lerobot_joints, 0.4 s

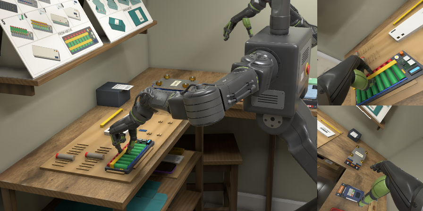R joints -39 76 92 136 98 -103 32, 266 -380 267, 0 0 -100, 100 0 0, 96, tips 15 -12 123, 21 106 124, 4 106 125, -13 107 122, -28 104 102. L joints 99 85 -115 125 47 -53 61, 428 361 43, 4 1 -100, -100 -9 -4, 6, tips 16 -32 124, 16 -61 125, 7 -45 63, -10 -43 56, -22 -42 50. Torso joints 346. Base. Camera -307 1585 721, 41 -84 -35, -90 -43 -3
{"right_j1.pos": -39.5, "right_j2.pos": 75.5, "right_j3.pos": 91.5, "right_j4.pos": 136.0, "right_j5.pos": 98.4, "right_j6.pos": -102.6, "right_j7.pos": 32.5, "right_grip.pos": 100, "right_thumb_x.pos": 14.9, "right_thumb_y.pos": -12.0, "right_thumb_z.pos": 123.1, "right_index_x.pos": 21.1, "right_index_y.pos": 105.6, "right_index_z.pos": 124.2, "right_middle_x.pos": 3.9, "right_middle_y.pos": 106.3, "right_middle_z.pos": 125.3, "right_ring_x.pos": -12.5, "right_ring_y.pos": 106.7, "right_ring_z.pos": 121.6, "right_little_x.pos": -28.2, "right_little_y.pos": 104.4, "right_little_z.pos": 102.2, "left_j1.pos": 99.3, "left_j2.pos": 85.2, "left_j3.pos": -114.8, "left_j4.pos": 124.8, "left_j5.pos": 46.5, "left_j6.pos": -52.8, "left_j7.pos": 61.0, "left_grip.pos": 6, "left_thumb_x.pos": 15.6, "left_thumb_y.pos": -32.2, "left_thumb_z.pos": 124.0, "left_index_x.pos": 16.1, "left_index_y.pos": -60.9, "left_index_z.pos": 125.3, "left_middle_x.pos": 6.8, "left_middle_y.pos": -45.1, "left_middle_z.pos": 62.9, "left_ring_x.pos": -9.6, "left_ring_y.pos": -42.7, "left_ring_z.pos": 55.9, "left_little_x.pos": -21.8, "left_little_y.pos": -41.6, "left_little_z.pos": 50.5, "t1.pos": 346.0, "forward.pos": 0.0, "left.pos": 0.0, "turn_left.pos": 0.0}

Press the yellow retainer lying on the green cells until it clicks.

{"right_j1.pos": -39.5, "right_j2.pos": 75.5, "right_j3.pos": 91.5, "right_j4.pos": 136.0, "right_j5.pos": 98.4, "right_j6.pos": -102.6, "right_j7.pos": 32.4, "right_grip.pos": 100, "right_thumb_x.pos": 14.9, "right_thumb_y.pos": -12.0, "right_thumb_z.pos": 123.1, "right_index_x.pos": 21.1, "right_index_y.pos": 105.6, "right_index_z.pos": 124.3, "right_middle_x.pos": 3.9, "right_middle_y.pos": 106.3, "right_middle_z.pos": 125.3, "right_ring_x.pos": -12.6, "right_ring_y.pos": 106.7, "right_ring_z.pos": 121.6, "right_little_x.pos": -28.2, "right_little_y.pos": 104.3, "right_little_z.pos": 102.2, "left_j1.pos": 100.0, "left_j2.pos": 84.8, "left_j3.pos": -114.2, "left_j4.pos": 124.3, "left_j5.pos": 49.2, "left_j6.pos": -54.1, "left_j7.pos": 59.8, "left_grip.pos": 7, "left_thumb_x.pos": 14.6, "left_thumb_y.pos": -31.0, "left_thumb_z.pos": 124.0, "left_index_x.pos": 15.6, "left_index_y.pos": -62.0, "left_index_z.pos": 125.3, "left_middle_x.pos": 5.9, "left_middle_y.pos": -44.0, "left_middle_z.pos": 70.4, "left_ring_x.pos": -10.0, "left_ring_y.pos": -40.9, "left_ring_z.pos": 63.1, "left_little_x.pos": -21.4, "left_little_y.pos": -39.5, "left_little_z.pos": 56.5, "t1.pos": 346.0, "forward.pos": 0.0, "left.pos": 0.0, "turn_left.pos": 0.0}
